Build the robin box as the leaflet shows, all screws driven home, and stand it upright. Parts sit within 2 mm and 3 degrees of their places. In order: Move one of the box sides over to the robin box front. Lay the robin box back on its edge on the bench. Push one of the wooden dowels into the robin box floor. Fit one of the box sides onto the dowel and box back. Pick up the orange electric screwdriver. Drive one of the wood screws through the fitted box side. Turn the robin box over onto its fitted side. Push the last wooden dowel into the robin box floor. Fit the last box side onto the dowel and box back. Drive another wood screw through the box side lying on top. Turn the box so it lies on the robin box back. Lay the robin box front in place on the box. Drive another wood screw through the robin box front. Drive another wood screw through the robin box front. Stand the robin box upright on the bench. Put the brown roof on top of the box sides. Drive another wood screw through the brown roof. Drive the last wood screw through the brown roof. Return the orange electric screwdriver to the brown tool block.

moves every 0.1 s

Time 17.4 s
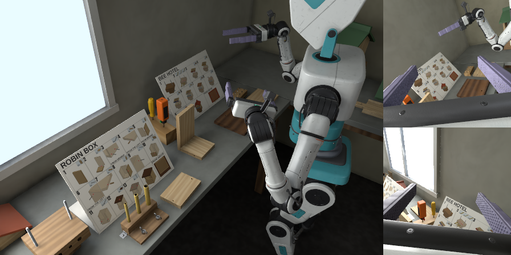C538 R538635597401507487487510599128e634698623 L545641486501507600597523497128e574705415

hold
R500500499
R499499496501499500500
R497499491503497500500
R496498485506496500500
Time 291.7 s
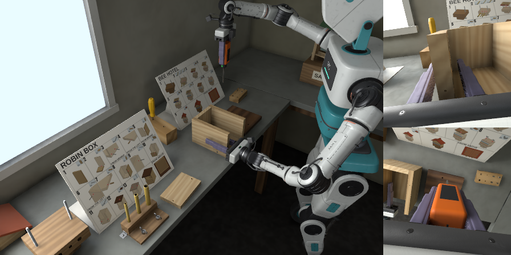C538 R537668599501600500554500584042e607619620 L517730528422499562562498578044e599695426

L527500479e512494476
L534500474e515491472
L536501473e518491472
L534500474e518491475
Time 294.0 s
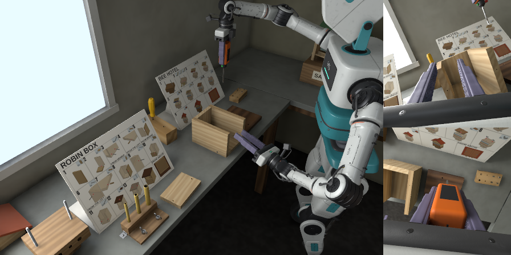C538 R537668599501600500554500584042e607619620 L548709513436478573567529568044e609682403

L518461516495511527500
L522466515495512527500
L524469514494512526500
L526475513494512526500
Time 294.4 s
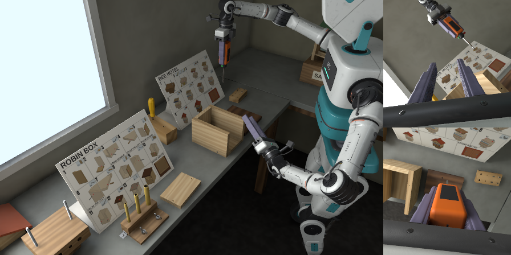C538 R537668599501600500554500584042e607619620 L557693519462463585559561553044e605677402

L529481511494513526508
L531486509494513526500
L532490507494514526539
L531497503493514525500
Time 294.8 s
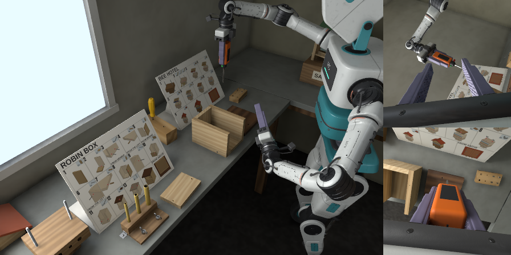C538 R537668599501600500554500584042e607619620 L571686523496462592538585537072e601672403

L530505500493514524540
L530510498492515524532
L529513496492515524518
L525519490492516524500
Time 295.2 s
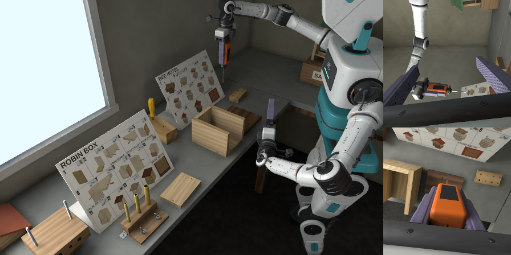C538 R537668599501600500554500584042e607619620 L584690522528477593510597521122e597667403

L521525486491516524500e489485503
L518529483490516523500e489483503
L515531480489516523500e491486503
L509534474489516522500
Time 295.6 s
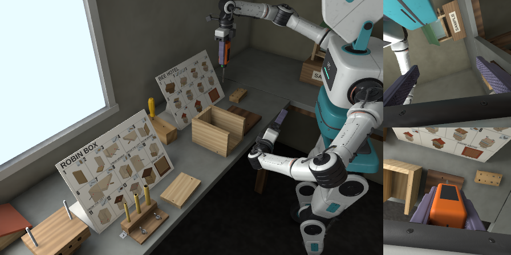C538 R537668599501600500554500584042e607619620 L592702514553505585477597508122e593660404

L502538469488516521500
L498539466487516521500
L494539463486516521500
L487538458485516521500
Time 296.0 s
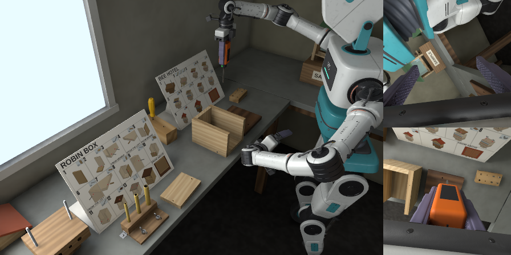C538 R537668599501600500554500584042e607619620 L591719499564539566448585500122e590656405

L480537454485516520500
L475535451484516519500
L472532449483515519500
L467526448482514518500e492486506
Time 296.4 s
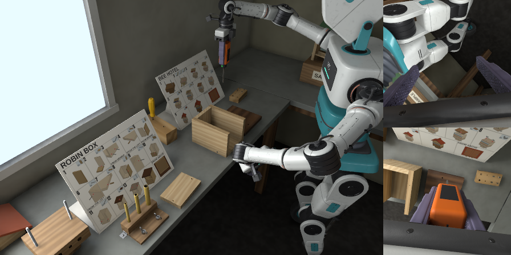C538 R537668599501600500554500584042e607619620 L579735478560571538424565498122e587651407

L463521447482513517500
L460517446482513517500
L459513446482512516500
L458506447482511515500
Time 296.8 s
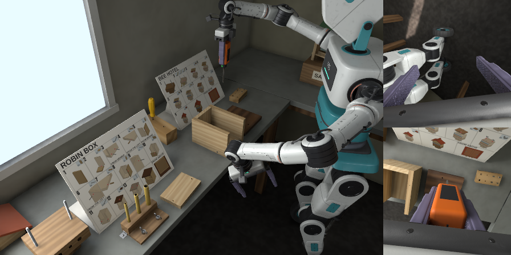C538 R537668599501600500554500584042e607619620 L561743454543590506410543499122e585646409

L457500448482510515500
L455496449482510515500e495488505
L455492449481509514500e495488506
L456485450481508514500e496488505
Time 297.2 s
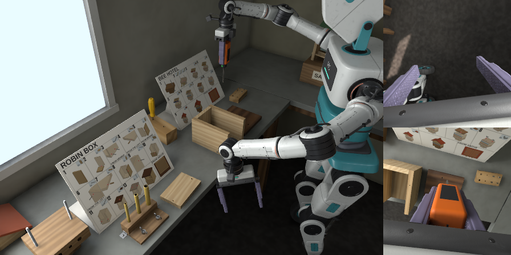C538 R537668599501600500554500584042e607619620 L541741431520595475403522504122e583641411

L458479452481508513500
L459475454481507512500e499495502
L462475458483506512500e499501500
L470481468486505509500
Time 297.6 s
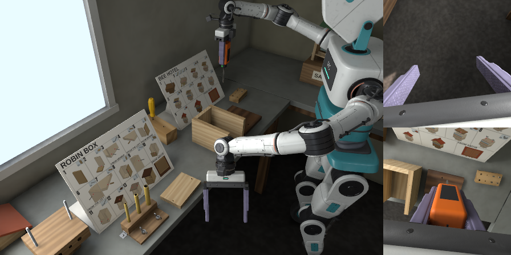C538 R537668599501600500554500584042e607619620 L523730411499586449401505511122e582639412

L480487478490503506500
L490494489495502504500
hold
hold
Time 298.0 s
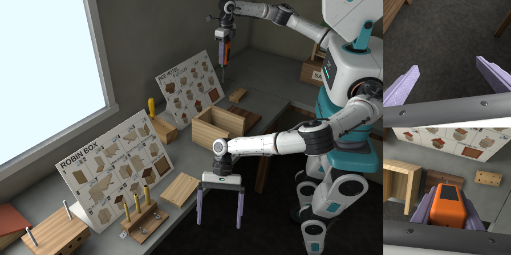C538 R537668599501600500554500584042e607618621 L517727405492581442401500514122e582638413

hold
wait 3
L501501500
hold
hold
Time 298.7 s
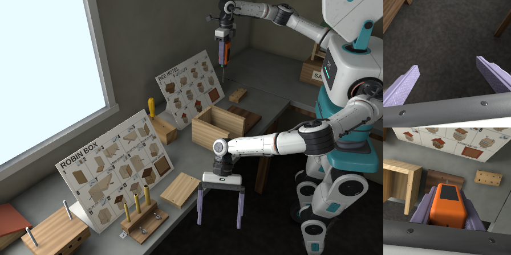C538 R537668599501600500554500584042e607618621 L517727405492581442401500514122e582639413

hold
B499500496
B498500485
B495500470
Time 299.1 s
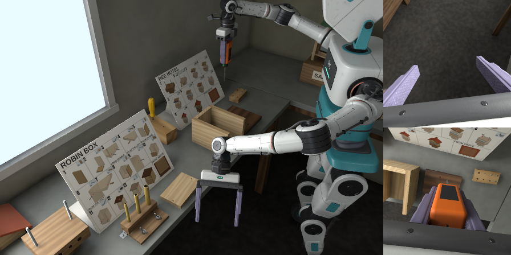C538 R541668602501600500557499582042e609618622 L514727409490581442401500517122e580639414

R501499502 L500499502 B493500455
L500498503 B491501444
L500499502 B490501436
R501499500 B489501432
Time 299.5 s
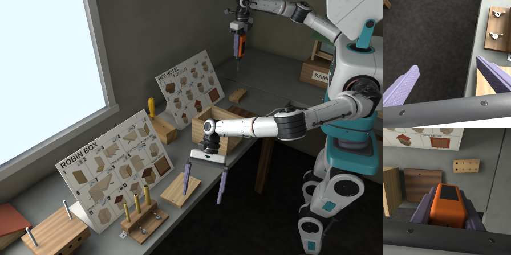C538 R562668623500600500571500571042e631618629 L502727438480581445406500535122e568639429

L500500500 B489500432
B490500437
B491501445
B493501456
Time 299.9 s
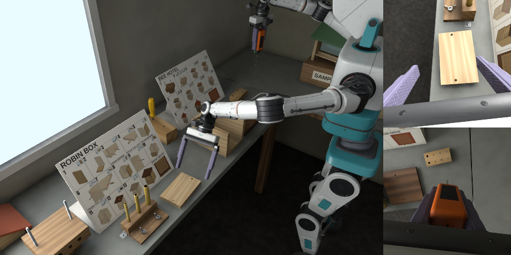C538 R589668640500600499583500556042e659619633 L494727470470581449414500551122e558639450

R499498498 L500501498 B495500470
L500500498 B498500486
R498499499 L500500498
hold
